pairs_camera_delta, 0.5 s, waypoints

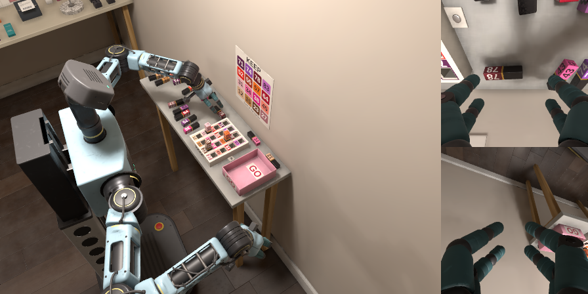R 102 279 1106, 32 25 92, -80 -45 40, 27, tips 19 -22 131, 19 21 131, -19 21 131, -19 -21 131. L -39 -201 1638, 38 40 83, -52 -66 55, 88, tips 19 51 131, 19 -53 131, -19 -51 131, -19 52 131. Base. Camera 1228, -4 -62 -78

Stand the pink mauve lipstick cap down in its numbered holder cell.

R: position x=+0 y=+0 z=+0 grip=+1 thumb thumb_x=+0 thumb_y=+0 thumb_z=+0 index index_x=+0 index_y=+1 index_z=+0 middle middle_x=+0 middle_y=+1 middle_z=+0 ring ring_x=+0 ring_y=-1 ring_z=+0 | L: position x=-60 y=-17 z=+5 rotation rx=+1.8 ry=+3.9 rz=-0.4 grip=-42 thumb thumb_x=+0 thumb_y=-23 thumb_z=+0 index index_x=+0 index_y=+22 index_z=+0 middle middle_x=+0 middle_y=+23 middle_z=+0 ring ring_x=+0 ring_y=-22 ring_z=+0 | base forward=+0 left=+0 turn_left=+0.0
